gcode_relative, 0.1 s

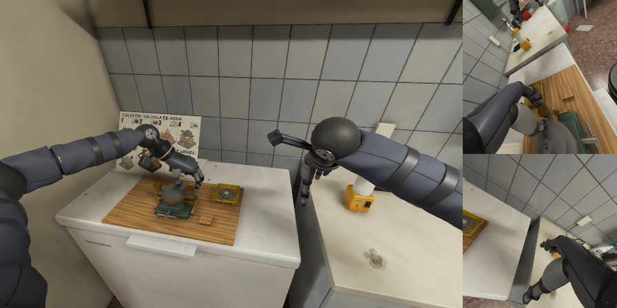R 560 5 222, 0 0 -100, 100 0 0, 96, tips 15 -12 123, 21 106 124, 4 106 125, -13 107 122, -28 104 102. L 525 374 120, 0 1 -100, -48 88 1, 29, tips 15 -25 124, 23 -69 126, 6 -69 126, -10 -42 57, -22 -41 52. Base. Camera 132 37 554, 78 34 -52, 40 -92 0

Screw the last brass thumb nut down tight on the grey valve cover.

T2 G91 G1 X-0.5 Y0.1 Z0.4 A-0.1 B0.0 C8.5 S29.0
T2 M100 (ring) 0.1 0.5 2.7
T2 M100 (little) 0.1 0.5 1.3
